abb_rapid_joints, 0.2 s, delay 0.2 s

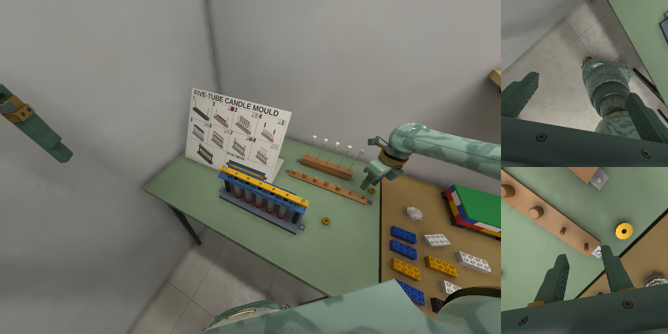R joints 63 80 -74 91 109 -88 27, 405 -515 884, -2 0 -100, 19 -98 0, 41. L joints 140 60 -106 114 163 -127 99, 383 287 1204, 0 1 -100, 0 -100 -1, 110. Torso joints 343. Base. Camera 141 -17 1378, 66 -14 -74, -21 -98 0
T_ROB_R: MoveAbsJ [62.8,79.5,-74.5,91.4,109.3,-87.7,27.0], vmax, fine, tool0;
T_ROB_R: g_MoveTo 41.3;
T_ROB_L: MoveAbsJ [140.0,59.8,-105.9,114.0,163.5,-127.2,99.4], vmax, fine, tool0;
T_ROB_L: g_MoveTo 110.0;
Set_torso [343.0];
Set_base [0.0,0.0,0.0];

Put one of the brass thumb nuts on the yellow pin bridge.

T_ROB_R: MoveAbsJ [60.4,75.6,-73.7,75.3,109.7,-83.4,16.8], vmax, fine, tool0;
Set_base [0.0,0.1,0.0];
